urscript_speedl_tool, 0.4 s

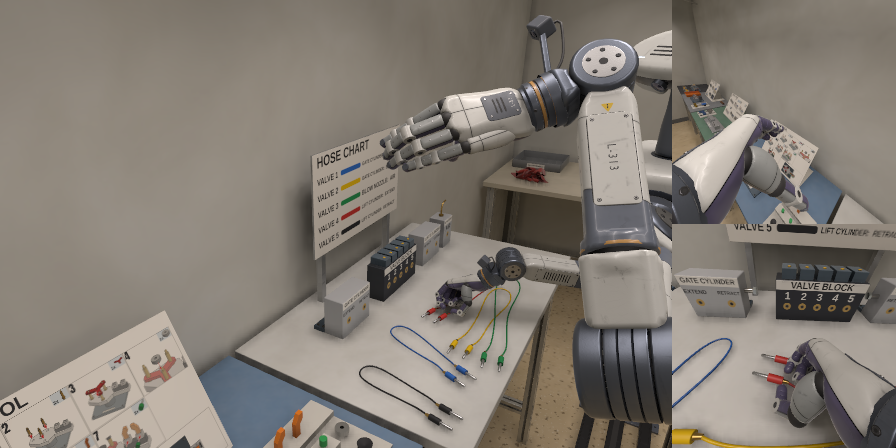R 305 757 1197, -42 84 -35, -64 0 77, 9, tips 17 30 107, 18 64 107, 6 43 74, -10 40 66, -21 39 60. L 116 158 655, -52 67 54, 83 24 50, 96, tips 15 12 123, 21 -106 124, 4 -106 125, -13 -107 122, -28 -104 102. Base. Camera 773, 0 37 93, 100 1 0

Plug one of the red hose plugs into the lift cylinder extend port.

speedl(in_tool([-0.005, -0.014, 0.046, -0.02, -0.24, 0.03]), a=5) # right
rq_move(232) # right
set_thumb([0.000, 0.000, 0.000]) # right
set_index([0.000, 0.000, 0.000]) # right
set_middle([0.000, 0.000, 0.000]) # right
set_ring([0.000, 0.000, 0.000]) # right
set_little([0.000, 0.000, 0.000]) # right
speedl(in_tool([0.000, 0.000, 0.000, 0.00, 0.00, 0.00]), a=5) # left
rq_move(0) # left
set_thumb([0.000, 0.000, 0.000]) # left
set_index([0.000, 0.000, 0.000]) # left
set_middle([0.000, 0.000, 0.000]) # left
set_ring([0.000, 0.000, 0.000]) # left
set_little([0.000, 0.000, 0.000]) # left
set_base([0.000, 0.000, 0.000])
